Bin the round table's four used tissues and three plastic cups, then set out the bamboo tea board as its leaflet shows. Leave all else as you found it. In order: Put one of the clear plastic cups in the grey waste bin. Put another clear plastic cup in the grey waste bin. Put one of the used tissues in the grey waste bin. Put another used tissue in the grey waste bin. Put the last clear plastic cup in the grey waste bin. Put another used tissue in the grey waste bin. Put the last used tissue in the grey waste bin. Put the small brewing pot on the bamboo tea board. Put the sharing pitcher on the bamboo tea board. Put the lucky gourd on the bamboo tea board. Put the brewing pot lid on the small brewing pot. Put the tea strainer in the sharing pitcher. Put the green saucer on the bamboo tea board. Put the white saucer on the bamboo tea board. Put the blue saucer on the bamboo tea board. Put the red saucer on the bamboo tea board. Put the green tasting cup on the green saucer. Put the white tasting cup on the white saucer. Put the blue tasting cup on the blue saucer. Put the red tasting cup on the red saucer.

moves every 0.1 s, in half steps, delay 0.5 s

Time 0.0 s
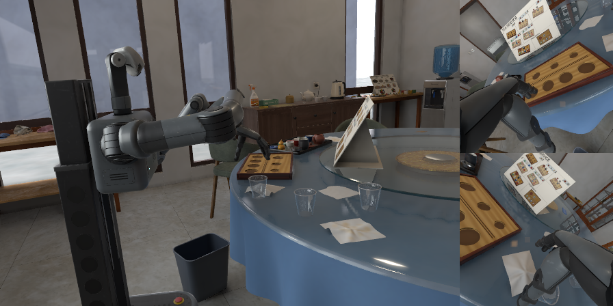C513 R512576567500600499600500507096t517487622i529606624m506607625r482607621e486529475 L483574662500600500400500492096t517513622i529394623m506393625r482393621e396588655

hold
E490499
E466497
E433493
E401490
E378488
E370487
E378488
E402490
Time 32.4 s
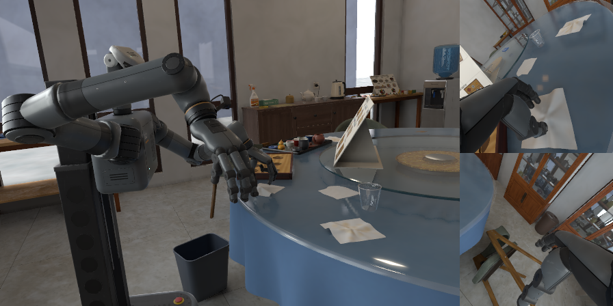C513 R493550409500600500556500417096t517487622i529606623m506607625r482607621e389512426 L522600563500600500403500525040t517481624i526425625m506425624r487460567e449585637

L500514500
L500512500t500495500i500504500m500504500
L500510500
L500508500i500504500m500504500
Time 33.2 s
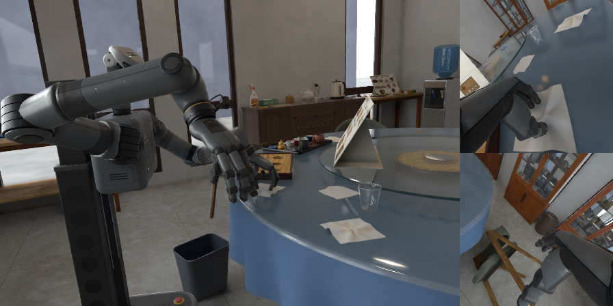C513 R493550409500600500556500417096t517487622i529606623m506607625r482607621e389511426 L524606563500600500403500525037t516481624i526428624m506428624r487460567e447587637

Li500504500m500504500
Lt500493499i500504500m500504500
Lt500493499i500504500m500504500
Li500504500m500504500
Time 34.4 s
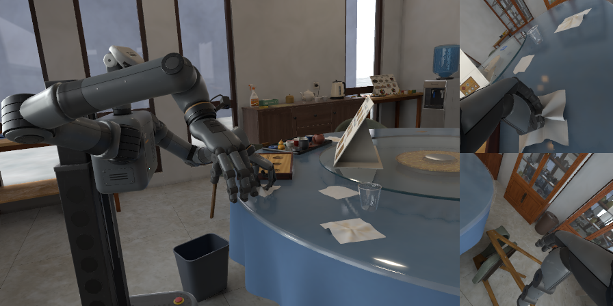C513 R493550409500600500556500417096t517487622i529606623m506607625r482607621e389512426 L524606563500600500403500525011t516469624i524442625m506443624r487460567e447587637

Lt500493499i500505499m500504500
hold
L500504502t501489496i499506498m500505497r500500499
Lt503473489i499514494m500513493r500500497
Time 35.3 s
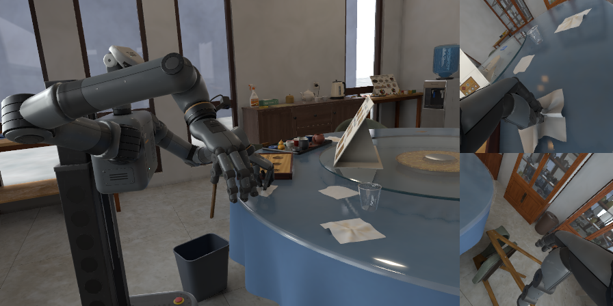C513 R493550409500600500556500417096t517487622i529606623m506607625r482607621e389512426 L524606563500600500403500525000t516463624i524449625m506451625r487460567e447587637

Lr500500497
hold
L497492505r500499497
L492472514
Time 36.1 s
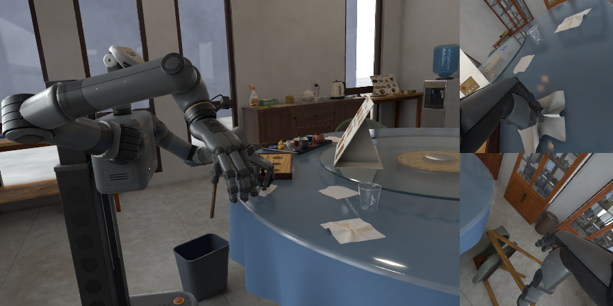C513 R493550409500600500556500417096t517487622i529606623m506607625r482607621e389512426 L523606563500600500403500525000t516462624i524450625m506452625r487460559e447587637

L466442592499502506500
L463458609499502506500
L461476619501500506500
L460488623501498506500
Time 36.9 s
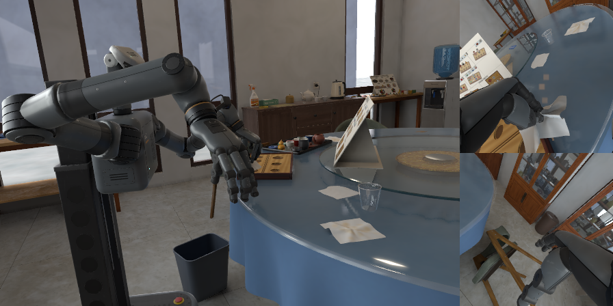C513 R493550409500600500556500417096t517487622i529606623m506607625r482607621e389512426 L512583594497600499403497526000t516462624i524450625m506452625r486457556e433579654

L445522618503486504500
L443526618502484502500
L442536613502482500500
L439548607502480500500
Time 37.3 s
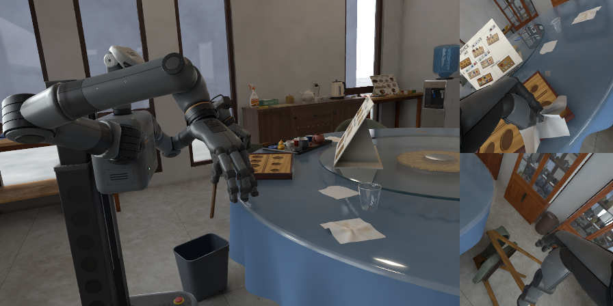C513 R493550409500600500556500417096t517487622i529606623m506607625r482607621e389512426 L502583621495600499402495521000t516462624i524450625m506452625r486457556e411580660

L439562599502480500500
L439580589502480498500
L442596572502482498500m500520487
L445606555501482496500
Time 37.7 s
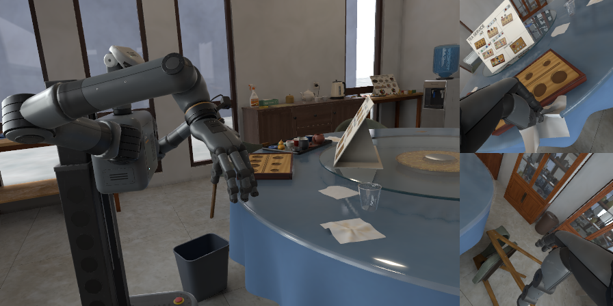C513 R493550409500600500556500417096t517487622i529606623m506607625r482607621e389512426 L490589646495600499401495510000t516462624i524450625m506452625r486457556e392585657

L449614542503484495500
L453620529501486496500
L457622518501486494500
L459624512501486494500
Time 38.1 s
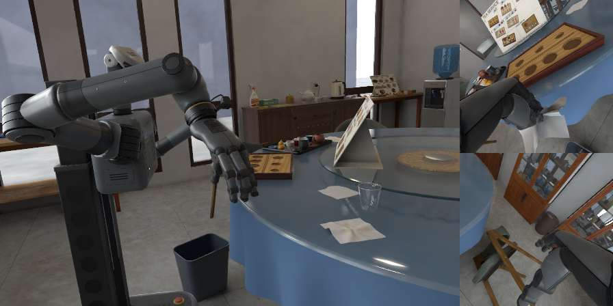C513 R493550409500600500556500417096t517487622i529606623m506607625r482607621e389512426 L477606666496600499400496496000t516462624i524450625m506452625r486457556e374590646

L461626507501488494500e481524430
L462628505501488494500
L465628507501486494500
L467626510503486495500
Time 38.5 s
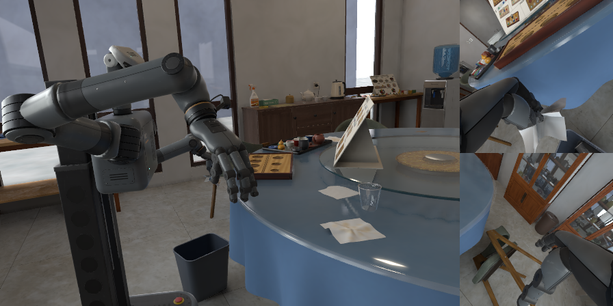C513 R493550409500600500556500417096t517487622i529606623m506607625r482607621e389512426 L466632673500600500401500484000t516462624i524450625m506452625r486457556e363595631

L467628510504486497500
L468626512504484497500
L470624516504482497500
L475620517504484499500
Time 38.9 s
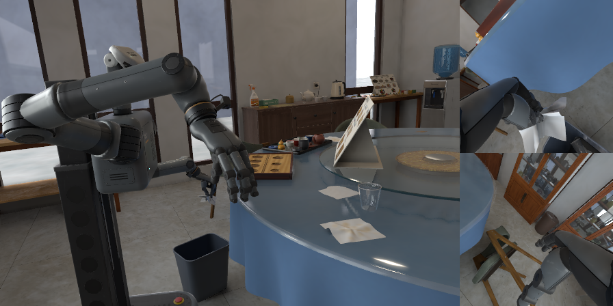C513 R493550409500600500556500417096t517487622i529606623m506607625r482607621e389511426 L457660674505600500403504475000t516462624i524450625m506452625r486457556e360600618

L477612517504484501500
L479596518506484501500
L483584517506486501500
L487570517506488501500
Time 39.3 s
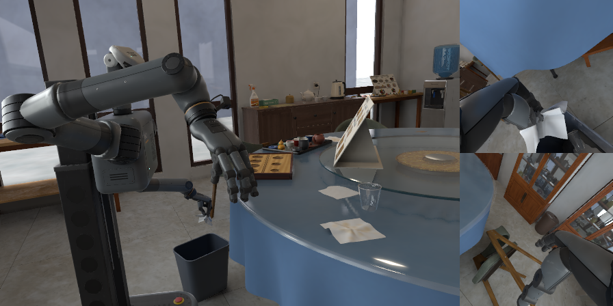C513 R493550409500600500556500417096t517487622i529606623m506607625r482607621e389511426 L450688677506600503407507464000t516462624i524450625m506453625r486457556e366605613

L490554514504490501500
L492542510502492502500
L495526507
L499510504
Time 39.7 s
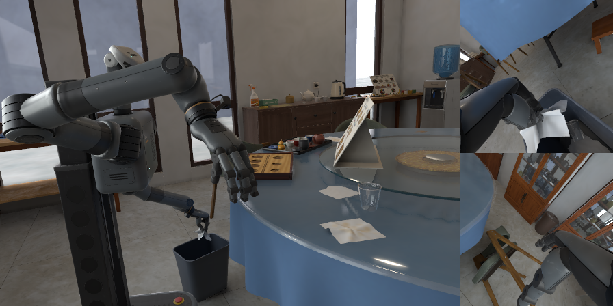C513 R493550409500600500556500417096t517487622i529606623m506607625r482607621e389511426 L445710680505600507411508455000t516462624i524449625m506453625r486457556e376609614

hold
hold
hold
hold
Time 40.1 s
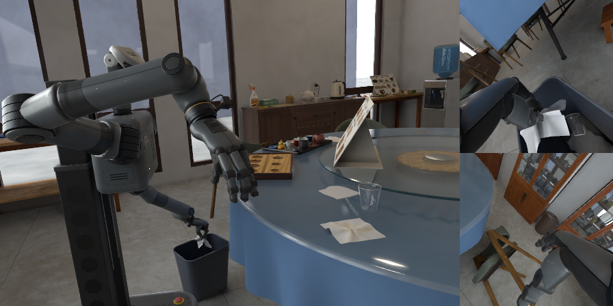C513 R493550409500600500556500417096t517487622i529606623m506607625r482607621e389511426 L443719682504599510414508450000t516462624i524450625m506452625r486457556e382610618

hold
hold
hold
Lt507458476
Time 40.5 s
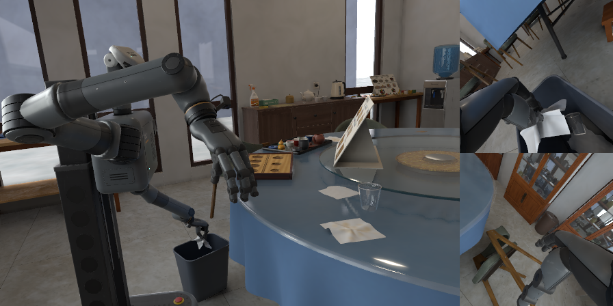C513 R493550409500600500556500417096t517487622i529606623m506607625r482607621e389511426 L443720682504599510414508450000t516462624i524449625m506453625r486457556e383610618

hold
hold
hold
hold
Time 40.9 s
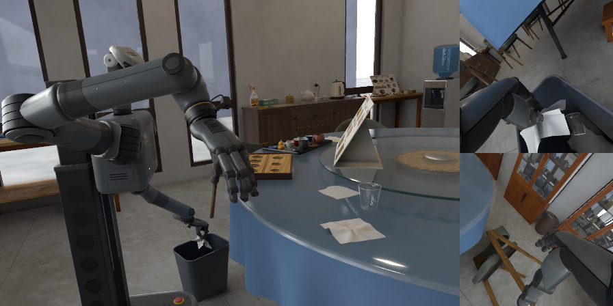C513 R493550409500600500556500417096t517487622i529606623m506607625r482607621e389511426 L443720682504599510414508450000t516462624i524449625m506453625r486457556e383610618

hold
hold
hold
hold
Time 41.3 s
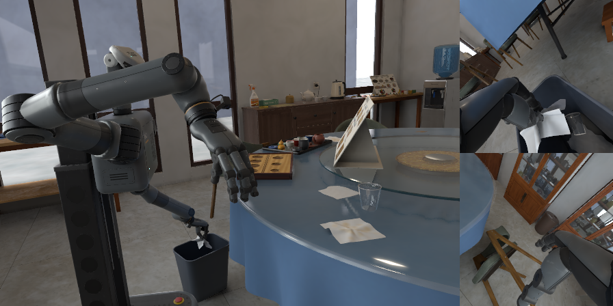C513 R493550409500600500556500417096t517487622i529606623m506607625r482607621e389511426 L443720682504599510414508450000t516462624i524449625m506453625r486457556e383610618

hold
hold
hold
hold
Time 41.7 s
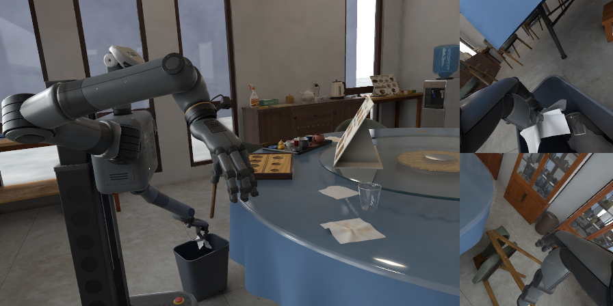C513 R493550409500600500556500417096t517487622i529606623m506607625r482607621e389511426 L443720682504599510414508450000t516462624i524449625m506453625r486457556e383610618

hold
hold
hold
hold
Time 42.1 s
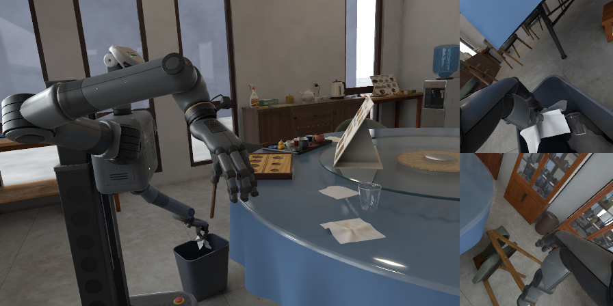C513 R493550409500600500556500417096t517487622i529606623m506607625r482607621e389511426 L443720683504599510414508450000t516462624i524449625m506453625r486457556e383610618

hold
hold
hold
hold
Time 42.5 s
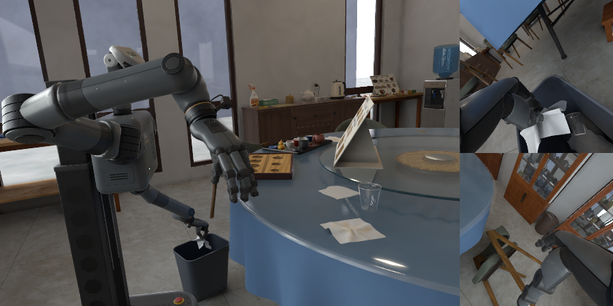C513 R493550409500600500556500417096t517487622i529606623m506607625r482607621e389511426 L443720682504599510414508450000t516462624i524449625m506453625r486457556e383610618

hold
hold
hold
hold
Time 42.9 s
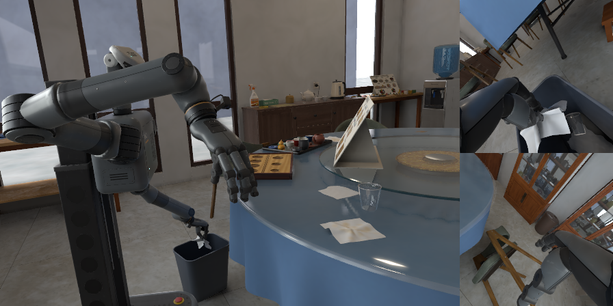C513 R493550409500600500556500417096t517487622i529606623m506607625r482607621e389511426 L443720682504599510414508450000t516462624i524449625m506453624r486457556e383610618

hold
hold
hold
hold
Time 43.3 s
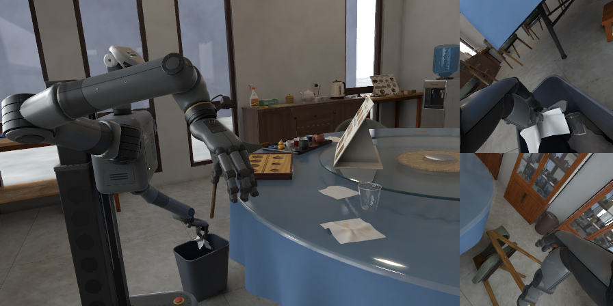C513 R493550409500600500556500417096t517487622i529606623m506607625r482607621e389511426 L443720682504599510414508450000t516462624i524449625m506453625r486457556e383610618

hold
hold
hold
hold
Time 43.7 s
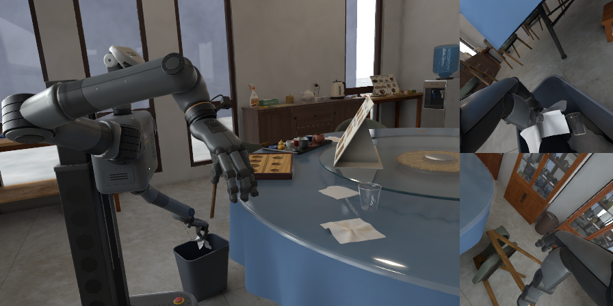C513 R493550409500600500556500417096t517487622i529606623m506607625r482607621e389511426 L443720682504599510414508450000t516462624i524449625m506453625r486457556e383610618

hold
hold
hold
hold
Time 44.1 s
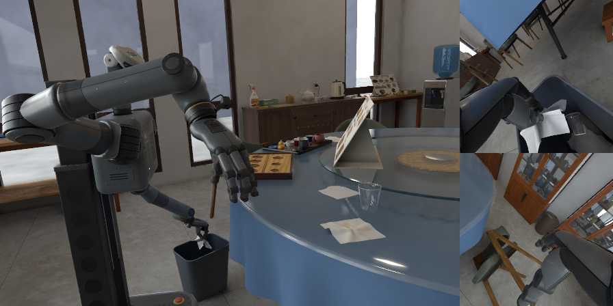C513 R493550409500600500556500417096t517487622i529606623m506607625r482607621e389511426 L443720682504599510414508450000t516462624i524449625m506453624r486457556e383610618

hold
hold
hold
hold
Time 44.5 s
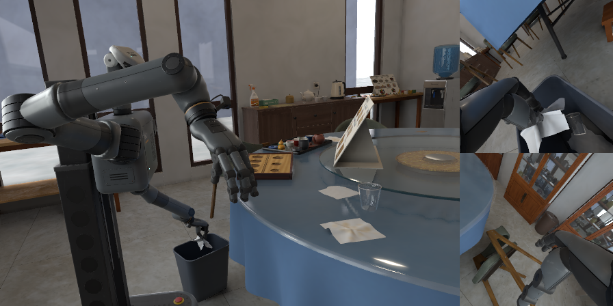C513 R493550409500600500556500417096t517487622i529606623m506607625r482607621e389511426 L443720682504599510414508450000t516462624i524449625m506453624r486457556e383610618

hold
hold
hold
hold
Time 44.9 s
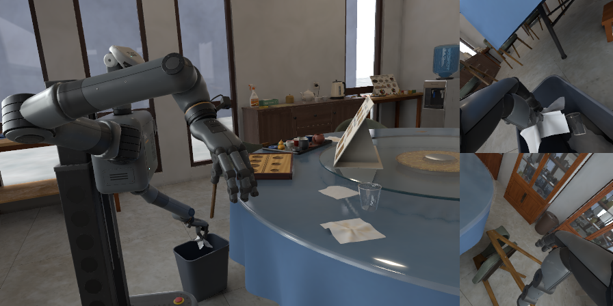C513 R493550409500600500556500417096t517487622i529606623m506607625r482607621e389511426 L443720683504599510414508450000t516461624i524449625m506453624r486457556e383610618

hold
hold
hold
hold
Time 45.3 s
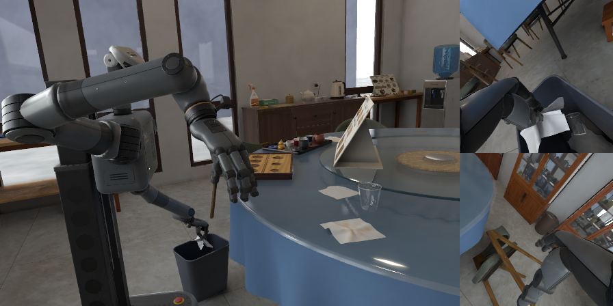C513 R493550409500600500556500417096t517487622i529606623m506607625r482607621e389511426 L443720682504599510414508450000t516461624i524449625m506453624r486457556e383610618

hold
hold
hold
hold
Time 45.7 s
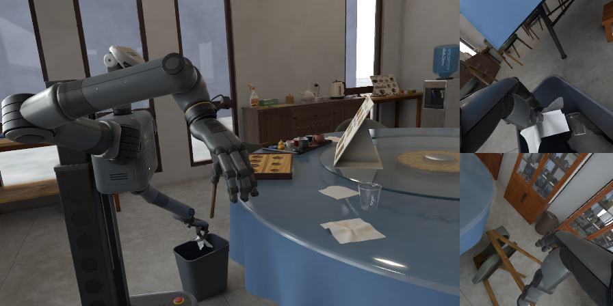C513 R493550409500600500556500417096t517487622i529606623m506607625r482607621e389511426 L443720682504599510414508450000t516461624i524449625m506453624r486457556e383610618

hold
hold
hold
hold
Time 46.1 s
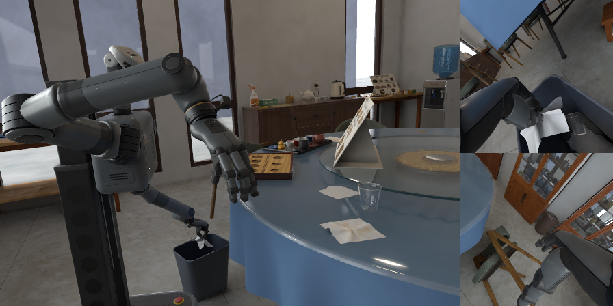C513 R493550409500600500556500417096t517487622i529606623m506607625r482607621e389511426 L443720682504599510414508450000t516461624i524449625m506453624r486457556e383610618

hold
hold
hold
hold
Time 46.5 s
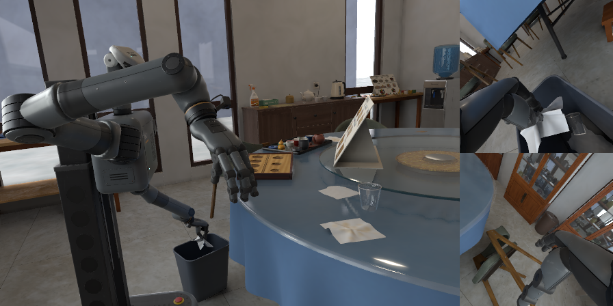C513 R493550409500600500556500417096t517487622i529606623m506607625r482607621e389511426 L443720682504599510414508450000t516461624i524449625m506453624r486457556e383610618

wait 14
R503500504
R511500514504498497500
R519502527509494496500
R530502541515490493500
R539502558519488490500
R546500573524486487500e521496494
R551496588530484484500e524494496
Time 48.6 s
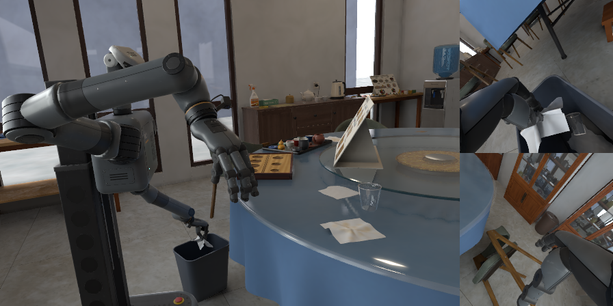C513 R494550410501600501557500418096t517487622i529606623m506607625r482607621e390512426 L443720682504599510414508450000t516461624i524449625m506453624r486457556e383610618

R554492604536482483500e529498493
R556486618541482482500e537502489
R556478628550482483500e541502490
R554468636556484482500e543504492
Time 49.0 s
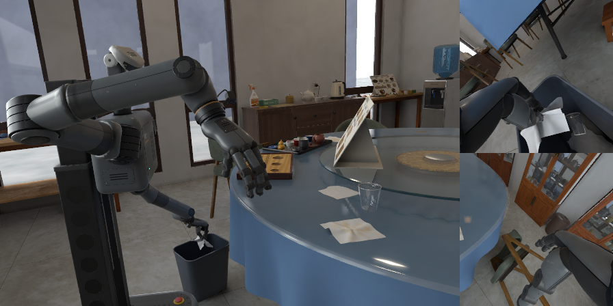C513 R502550423507599515564507424096t517487622i529606623m506607625r482607621e394512425 L443720682504599510414508450000t516461624i524449625m506453624r486457556e383610618

R551456641562486482500e547506491
R547442642568488485500e551506492
R544432636575492490500e554508494 L500500500
R544422626580498495500
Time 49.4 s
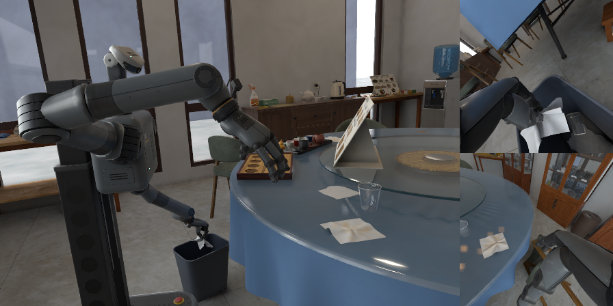C513 R515547449515588546575520437096t517487622i529606623m506607625r482607621e402512423 L443720683504599510414508450000t516461624i524449625m506453624r486457556e383610618

R543412612586502500500
R546412593587506506500
R550418574588510514500
R557426556592514524500
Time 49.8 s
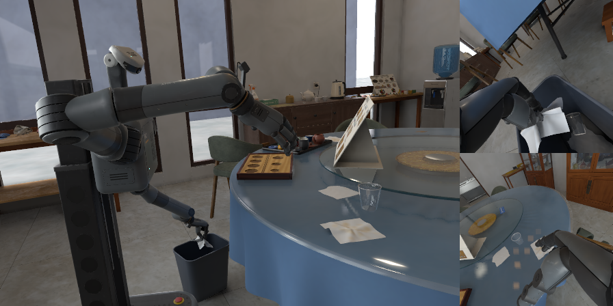C513 R525534481517553583583538459096t517487622i529606623m506607625r482607621e413513421 L443720682504599510414508450000t516461624i524449625m506453624r486457556e383610618

R563444541592518536500
R569468532592520548500
R575496529593520560500
R578524528597522575500
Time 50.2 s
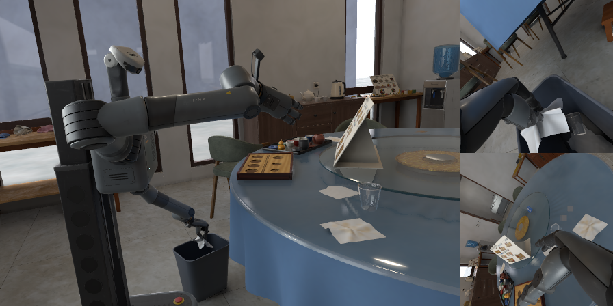C513 R536513502520494598579560487096t517487622i529606623m506607625r482607621e427517420 L443720682504599510414508450000t516461624i524449625m506453624r486457556e383610618

R570546528602526591500
R555556520599530597500e560556526
R539554503593534595500
R524552485585538588500
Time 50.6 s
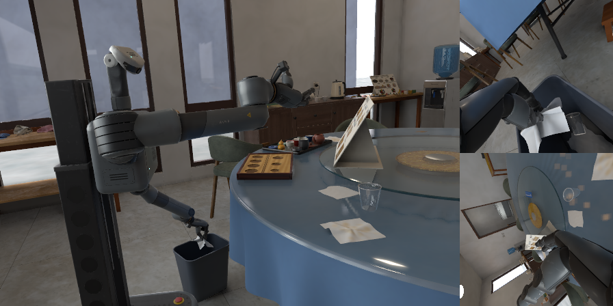C513 R551504509544445571555579527096t517487622i529606623m506607625r482607621e441525422 L443720682504599510414508450000t516461624i524449625m506453624r486457556e383610618

R515548471582542580500
R506548466577544575500e524530518
R496548466572544572500e521524516
R486550468570544570500e517522515
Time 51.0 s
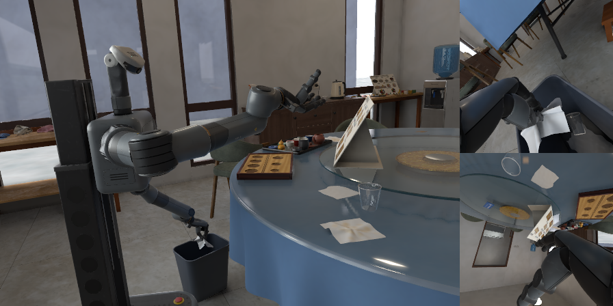C513 R566514511590459517514563576096t517487622i529606623m506607625r482607621e455537427 L443720682504599510414508450000t516461624i524449625m506453624r486457556e383610618

R479548473567544567500e515520514
R472548479563542566500e512518512
R467546486554540561500e513520514
R464538490547538558500e513518514
